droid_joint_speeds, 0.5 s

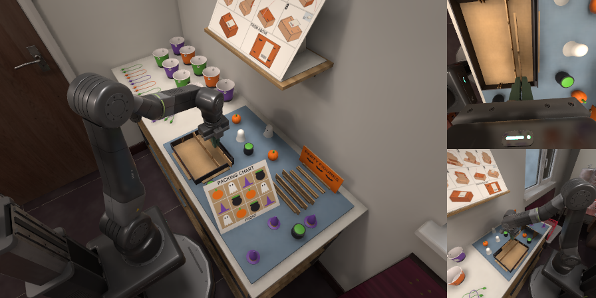R joints -26 24 92 0 64 -64, 479 132 123, 1 0 -100, 100 0 1, 2. Torso joints 373. Base. Camera 184 -447 883, 31 55 -78, 84 -54 -4

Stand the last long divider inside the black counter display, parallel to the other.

[-0.34, -0.17, 0.30, 0.00, -0.13, 0.34, 1.00, 0.000, 0.000, 0.000, 0.000]
